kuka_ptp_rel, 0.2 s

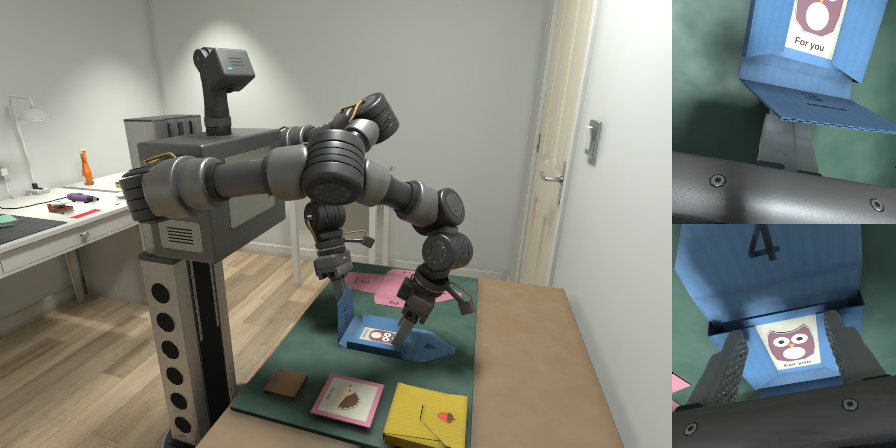R joints 103 1 -134 65 -67 50 -31, 546 -132 34, -39 0 -92, 1 -100 0, 62. L joints 111 -14 -113 112 -55 -13 37, 410 -107 56, 29 -24 -93, 1 -97 25, 0. Torso joints 643. Base. Camera 673 -869 521, -33 89 -32, 94 34 -1

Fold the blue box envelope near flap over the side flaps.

R: PTP_REL {A1 -0.04, A2 -0.13, A3 -0.08, A4 -0.16, A5 -0.01, A6 0.10, A7 -0.04}
R: GRIP(61.8)
L: PTP_REL {A1 -3.02, A2 4.03, A3 -0.70, A4 0.26, A5 4.04, A6 -2.50, A7 -4.33}
L: GRIP(0.4)
